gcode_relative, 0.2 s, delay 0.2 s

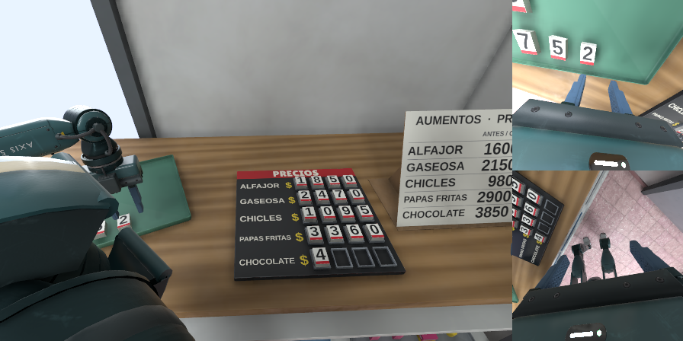R 396 -129 273, 0 0 -100, 0 -100 0, 110. L 192 520 76, -6 -13 -99, 88 -48 1, 42. Base. Head 40 40. Camera 94 55 508, 59 49 -64, 64 -77 0

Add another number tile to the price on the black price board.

T2 G91 G1 X-39.0 Y27.4 Z-7.1 A-0.7 B0.4 C1.8 S41.8
